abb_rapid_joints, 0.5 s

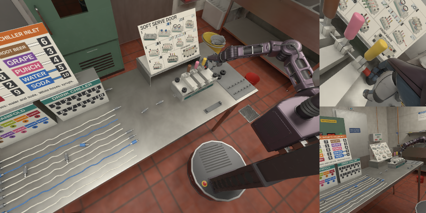R joints 105 11 -112 86 72 -54 65, 575 67 954, 0 -3 -100, 94 33 -1, 28, tips 13 19 104, 20 59 105, 6 60 105, -8 34 55, -18 33 50. Torso joints 618. Base. Camera -60 638 1703, 48 -18 -86, -29 -96 4
MoveAbsJ [105.3,11.3,-111.6,85.6,71.7,-54.4,65.0], vmax, fine, tool0;
g_MoveTo 28.3;
Set_thumb [12.5,18.6,104.4];
Set_index [19.5,58.9,105.2];
Set_middle [5.6,60.1,105.2];
Set_ring [-8.2,33.6,55.4];
Set_little [-17.7,32.8,49.8];
Set_torso [618.2];
Set_base [0.0,0.0,0.0];

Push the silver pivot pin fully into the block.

MoveAbsJ [107.2,13.5,-111.7,86.8,74.2,-53.6,62.5], vmax, fine, tool0;
g_MoveTo 28.4;
Set_thumb [12.6,18.7,104.5];
Set_index [19.9,59.3,105.2];
Set_middle [5.5,60.9,105.2];
Set_ring [-8.3,33.6,55.3];
Set_little [-17.5,32.8,49.9];
